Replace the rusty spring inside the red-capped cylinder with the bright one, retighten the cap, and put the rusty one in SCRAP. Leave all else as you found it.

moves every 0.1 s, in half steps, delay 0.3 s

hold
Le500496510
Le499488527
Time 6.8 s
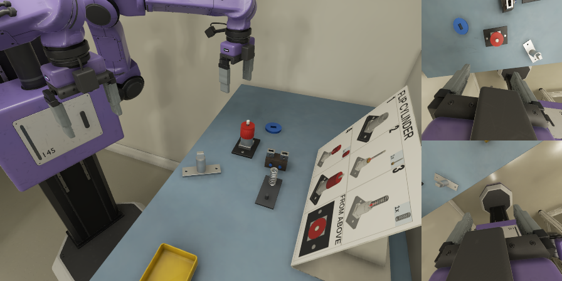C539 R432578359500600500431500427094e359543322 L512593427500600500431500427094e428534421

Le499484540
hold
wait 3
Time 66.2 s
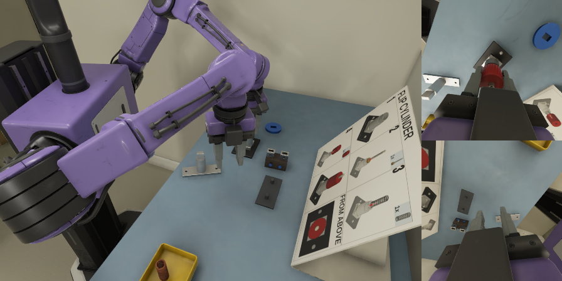C539 R502608358500600500401500485038e444561298 L521630416500600500600500507044e462542466

L500506500500536500500
L500504500500574500500
L500502500500612500500e530530546
L500502500500634500500
L500502500500646500500e537546556
L500502500500650500500
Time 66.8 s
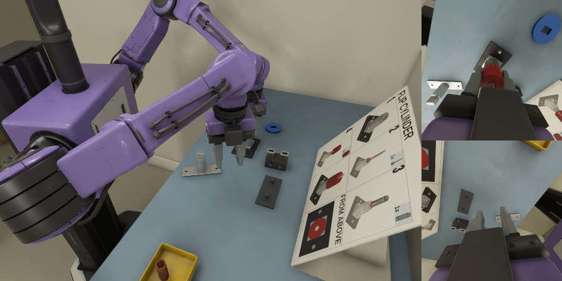C539 R502608358500600500401500485038e444561298 L521631416500600500599500490044e463543468

L500502500500650500500e535552550
R500500500 L500502500500648500500
L500502500500648500500e531554539
L500502500500648500500
L500502500500650500500e527554531
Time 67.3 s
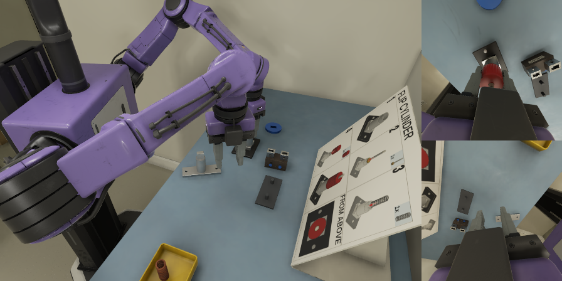C539 R502608358500600500401500484038e444561298 L521631416500600500539500408043e470552479

L500502500500650500500
L500502500500650500500e523554523
L498502499500648500500
L498502499500648500500e521554516
L498502499500648500500
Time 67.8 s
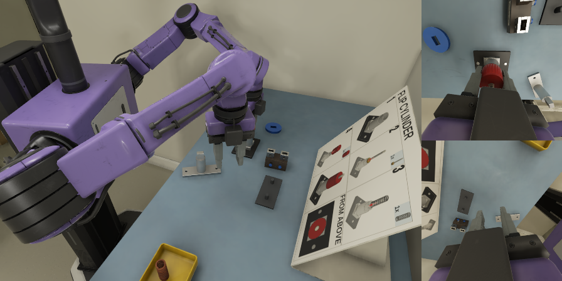C539 R502608358500600500401500485038e444561298 L521631416500600500435500424043e476563486

L498502499500650500500e519554512
L498502499500650500500
L498502499500650500500e515554509
L498502499500648500500
L498502499500648500500
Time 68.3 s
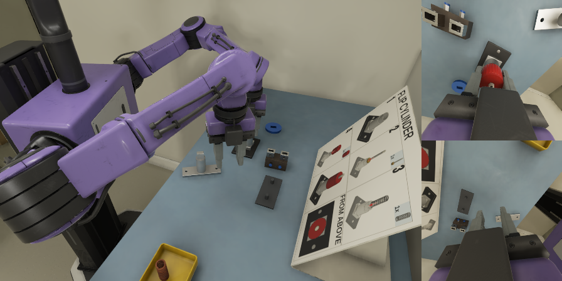C539 R502608358500600500401500484038e444561298 L521631416500600500403500525043e480574490

L498502499500650500500e512550501
L498502499500650500500
L498502499500650500500e510556500
L498502499500648500500
L498502499500648500500e508556496
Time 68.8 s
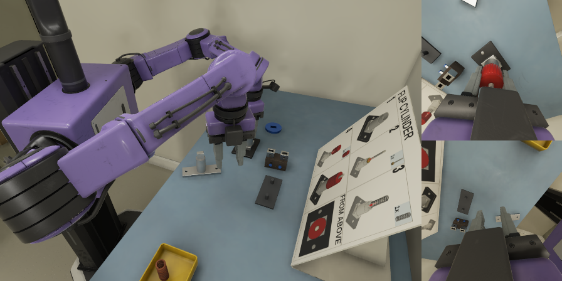C539 R502608358500600500401500485038e444561298 L521631416500600500481500598043e483584491

L498502499500650500500
L498502499500648500500
Re498500499 L498502499500638500500e506548489
L498502499500618500500
L500502500500578500500
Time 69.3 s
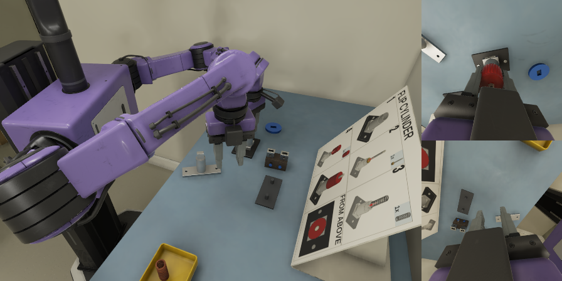C539 R502608358500600500401500485038e444561298 L521631416500600500580500560043e485595490

hold
L500502500500512500500
hold
hold
L500502500500496500511
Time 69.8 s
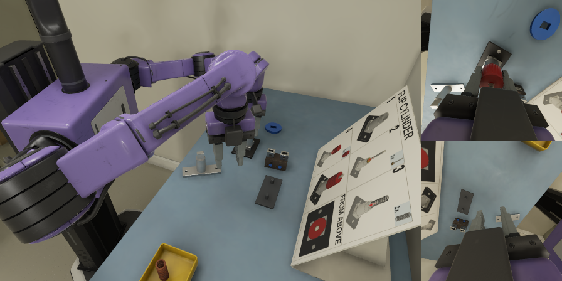C539 R502608358500600500401500485038e444561298 L521631416500600500599500488043e486602488

L500502500500494500500
L500502500500490500500
L498500499500484500500
L498500499500454500500
L497498500500422500500e498476506
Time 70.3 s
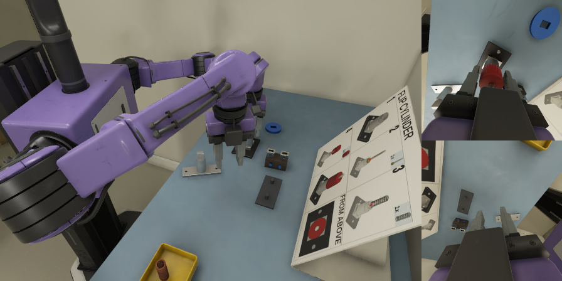C539 R502608358500600500401500485038e444561298 L521631416500600500599500488055e486602488

L499498502500388500500
L500498500500368500500
L502500501500356500500e494452508
L500500500500354500500
L500500500500352500500e491458508
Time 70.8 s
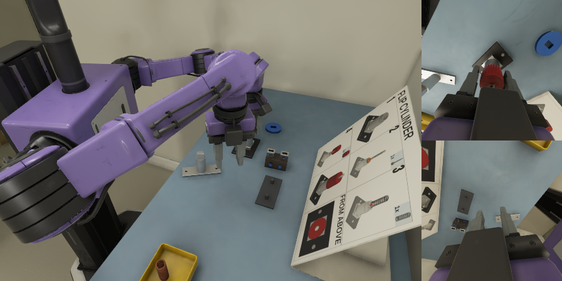C539 R502608358500600500401500485038e444561298 L521631416500600500596500528055e486598489

L500498500500354500500
L500498500500352500500e490456503
L500498500500354500500
L500500500500354500500e488454499
L500498500500354500500e487456500
